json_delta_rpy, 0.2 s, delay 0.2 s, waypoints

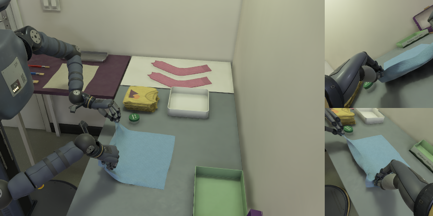R 477 -106 74, -27 19 -94, 85 51 -13, 0, tips 14 37 126, 22 51 126, 4 52 128, -13 47 122, -28 49 109. L 463 152 84, 62 -18 -76, -77 1 -63, 0, tips 15 -39 125, 22 -50 126, 4 -49 126, -13 -47 122, -28 -49 110. Base. Camera 801 -986 1042, -8 79 -60, 99 11 1

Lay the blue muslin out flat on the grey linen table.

{"right": {"position": {"x": -16.1, "y": 0.2, "z": -8.0}, "rotation": {"roll": -2.7, "pitch": 5.4, "yaw": 4.1}, "thumb": {"thumb_x": 3.3, "thumb_y": 27.9, "thumb_z": -10.8}, "index": {"index_x": -2.8, "index_y": -13.0, "index_z": -5.8}, "middle": {"middle_x": 0.6, "middle_y": -11.3, "middle_z": -5.8}, "ring": {"ring_x": 0.0, "ring_y": 0.5, "ring_z": 0.0}, "little": {"little_x": 0.1, "little_y": 0.5, "little_z": 0.5}}, "left": {"position": {"x": -20.4, "y": 2.8, "z": -20.0}, "rotation": {"roll": 0.0, "pitch": -3.7, "yaw": 0.0}, "thumb": {"thumb_x": 2.1, "thumb_y": -21.4, "thumb_z": -8.3}, "index": {"index_x": -1.9, "index_y": 11.3, "index_z": -4.5}, "middle": {"middle_x": 0.5, "middle_y": 5.4, "middle_z": -2.3}, "ring": {"ring_x": 0.0, "ring_y": -0.5, "ring_z": 0.0}, "little": {"little_x": 0.2, "little_y": -0.8, "little_z": 0.0}}, "base": {"forward": -0.1, "left": 0.0, "turn_left": 0.0}}
